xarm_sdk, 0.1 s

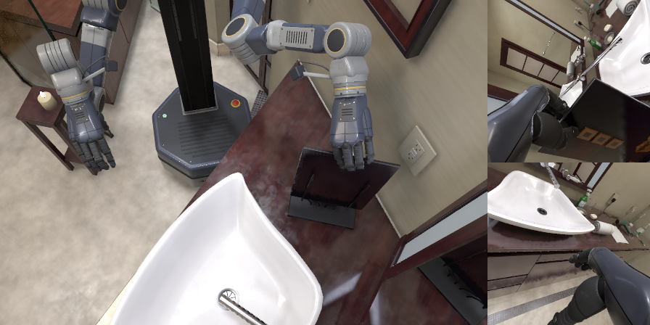R 513 -253 1020, 7 8 -99, 99 7 7, 96, tips 15 -12 123, 21 106 124, 4 106 125, -13 107 122, -28 104 102. L 742 271 1167, 38 23 -89, -86 45 -25, 2, tips 15 -35 125, 24 -51 126, 5 -53 125, -11 -55 120, -27 -57 109. Camera 1040 -12 1873, -43 9 -90, 20 98 0
right.set_servo_cartesian([513.1, -253.2, 1020.4, 175.7, -4.5, 94.3])
right.set_gripper_position(850)
right.move_thumb(14.9, -12.1, 123.1)
right.move_index(21.1, 105.7, 124.2)
right.move_middle(3.9, 106.3, 125.3)
right.move_ring(-12.5, 106.7, 121.6)
right.move_little(-28.2, 104.4, 102.2)
left.set_servo_cartesian([741.7, 270.5, 1167.4, -164.5, 22.0, -111.8])
left.set_gripper_position(19)
left.move_thumb(15.0, -34.7, 124.7)
left.move_index(24.2, -50.9, 125.8)
left.move_middle(4.9, -53.0, 125.1)
left.move_ring(-11.2, -55.1, 119.9)
left.move_little(-26.8, -57.4, 108.9)

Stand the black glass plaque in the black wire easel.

right.set_servo_cartesian([512.6, -253.5, 1020.6, 175.6, -4.5, 94.3])
right.move_thumb(14.9, -12.0, 123.1)
left.set_servo_cartesian([741.3, 269.4, 1164.8, -164.0, 22.0, -111.8])
left.set_gripper_position(0)
left.move_thumb(19.0, -65.7, 110.7)
left.move_index(19.2, -33.9, 117.8)
left.move_middle(4.9, -49.0, 122.1)
left.move_ring(-11.2, -51.1, 117.9)
left.move_little(-26.4, -57.3, 108.8)
